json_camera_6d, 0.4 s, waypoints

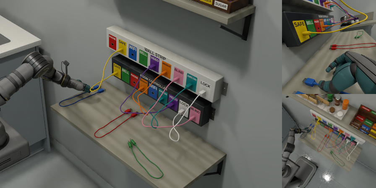R -250 -29 2005, 60 18 78, 66 44 -61, 15, tips 13 20 104, 13 59 105, 5 37 63. Base. Camera 1139, 3 -83 -55
{"arm": {"position": [-0.250, -0.029, 2.005], "rotation": [0.450, -0.881, -0.144, 0.657, 0.436, -0.615], "gripper": 0.015, "thumb": [0.013, 0.020, 0.104], "index": [0.013, 0.059, 0.105], "middle": [0.005, 0.037, 0.063]}, "base": [0.000, 0.000, 0.000]}

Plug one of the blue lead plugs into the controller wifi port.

{"arm": {"position": [-0.215, -0.022, 2.045], "rotation": [0.469, -0.872, -0.137, 0.637, 0.441, -0.632], "gripper": 0.014, "thumb": [0.013, 0.020, 0.104], "index": [0.013, 0.058, 0.106], "middle": [0.005, 0.037, 0.063]}, "base": [0.000, 0.000, 0.000]}
